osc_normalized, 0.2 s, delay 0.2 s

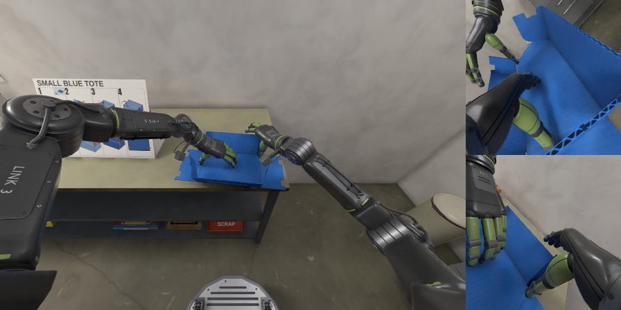R 600 -88 75, 47 26 -85, 73 42 53, 96, tips 16 -11 123, 21 106 124, 4 106 125, -12 107 121, -28 103 103. L 543 63 9, 13 -2 -99, 9 100 -1, 96, tips 16 22 118, 21 -115 118, 4 -116 119, -13 -117 116, -28 -114 95. Base. Head 0 46. Camera 101 -1 520, 70 0 -72, 0 -100 0

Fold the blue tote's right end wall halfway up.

[0.005, -0.069, 0.019, 0.014, -0.023, -0.001, -1.00, 0.000, 0.000, 0.000, 0.000, 0.000, 0.000, 0.000, 0.000, 0.000, 0.000, 0.000, 0.000, 0.000, 0.000, 0.000, 0.000, 0.000, 0.000, 0.000, 0.000, 0.000, -1.00, -0.006, 0.008, 0.004, 0.000, 0.000, 0.000, 0.000, 0.000, 0.000, 0.000, 0.000, 0.000, 0.000, 0.000, 0.000, 0.000, 0.000, 0.000, 0.000, 0.000]
